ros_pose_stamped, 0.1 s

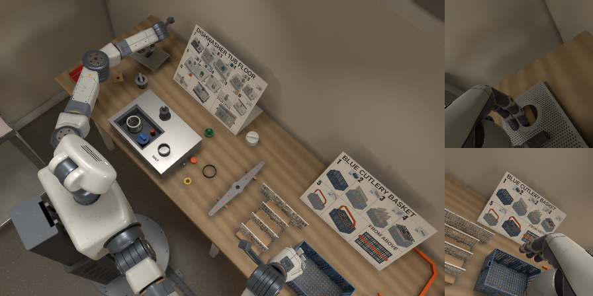R 404 -476 385, 0 0 -100, 100 0 0, 96, tips 15 -12 123, 21 106 124, 4 106 125, -13 107 122, -28 104 102. L 581 649 67, 0 0 -100, 35 -94 0, 23, tips 15 -28 125, 24 -66 126, 6 -66 126, -10 -40 66, -21 -39 60. Base. Camera 123 -446 1478, 30 30 -91, 82 -57 8
right_pose: {position: {x: 0.4042, y: -0.4763, z: 0.3854}, orientation: {x: 0.707, y: 0.707, z: 0.000, w: 0.000}}
right_gripper: {position: 0.0960}
right_thumb: {thumb_x: 0.0149, thumb_y: -0.0120, thumb_z: 0.1231}
right_index: {index_x: 0.0211, index_y: 0.1057, index_z: 0.1242}
right_middle: {middle_x: 0.0039, middle_y: 0.1063, middle_z: 0.1253}
right_ring: {ring_x: -0.0125, ring_y: 0.1067, ring_z: 0.1216}
right_little: {little_x: -0.0281, little_y: 0.1044, little_z: 0.1022}
left_pose: {position: {x: 0.5805, y: 0.6494, z: 0.0675}, orientation: {x: -0.984, y: -0.179, z: -0.001, w: 0.002}}
left_gripper: {position: 0.0233}
left_thumb: {thumb_x: 0.0152, thumb_y: -0.0279, thumb_z: 0.1247}
left_index: {index_x: 0.0237, index_y: -0.0665, index_z: 0.1259}
left_middle: {middle_x: 0.0059, middle_y: -0.0660, middle_z: 0.1257}
left_ring: {ring_x: -0.0101, ring_y: -0.0402, ring_z: 0.0663}
left_little: {little_x: -0.0213, little_y: -0.0390, little_z: 0.0600}
base: {forward: 0.0000, left: 0.0000, turn_left: 0.000}

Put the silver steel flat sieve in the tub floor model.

right_pose: {position: {x: 0.4044, y: -0.4763, z: 0.3853}, orientation: {x: 0.707, y: 0.707, z: 0.000, w: 0.000}}
left_pose: {position: {x: 0.5812, y: 0.6489, z: 0.0653}, orientation: {x: -0.984, y: -0.179, z: 0.000, w: 0.002}}
left_gripper: {position: 0.0237}
left_thumb: {thumb_x: 0.0153, thumb_y: -0.0276, thumb_z: 0.1247}
left_index: {index_x: 0.0235, index_y: -0.0662, index_z: 0.1260}
left_middle: {middle_x: 0.0059, middle_y: -0.0661, middle_z: 0.1257}
left_ring: {ring_x: -0.0098, ring_y: -0.0405, ring_z: 0.0657}
left_little: {little_x: -0.0214, little_y: -0.0389, little_z: 0.0596}
base: {forward: 0.0000, left: 0.0000, turn_left: 0.001}
